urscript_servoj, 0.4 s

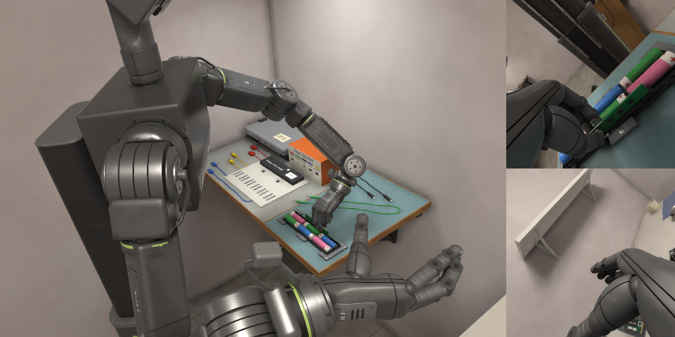R joints -5 20 55 137 82 -65 73, 395 -366 502, 61 78 13, 79 -60 -9, 81, tips 13 -10 103, 18 89 104, 3 90 105, -11 90 102, -24 88 86. L joints 60 35 -108 61 128 -75 -141, 387 208 30, -11 -17 -98, 84 51 -18, 3, tips 12 -30 104, 20 -46 105, 5 -46 106, -9 -36 47, -18 -35 43. Torso joints 867. Base. Camera 259 -678 805, -5 85 -52, 99 -2 -12
servoj([-0.0851, 0.3449, 0.9658, 2.3850, 1.4325, -1.1405, 1.2688]) # right
rq_move(0) # right
set_thumb([0.013, -0.010, 0.103]) # right
set_index([0.018, 0.089, 0.104]) # right
set_middle([0.003, 0.090, 0.105]) # right
set_ring([-0.011, 0.090, 0.102]) # right
set_little([-0.024, 0.088, 0.086]) # right
servoj([1.0467, 0.6166, -1.8829, 1.0587, 2.2387, -1.3107, -2.4637]) # left
rq_move(244) # left
set_thumb([0.012, -0.030, 0.104]) # left
set_index([0.020, -0.046, 0.105]) # left
set_middle([0.005, -0.046, 0.106]) # left
set_ring([-0.009, -0.036, 0.047]) # left
set_little([-0.018, -0.035, 0.043]) # left
set_torso([0.867])
set_base([0.000, 0.000, 0.0000])

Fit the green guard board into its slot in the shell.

servoj([1.0386, 0.6369, -1.8686, 1.0732, 2.2433, -1.2959, -2.4861]) # left
rq_move(238) # left
set_thumb([0.012, -0.029, 0.104]) # left
set_index([0.020, -0.048, 0.105]) # left
set_middle([0.005, -0.048, 0.105]) # left
set_base([0.000, 0.000, 0.0001])
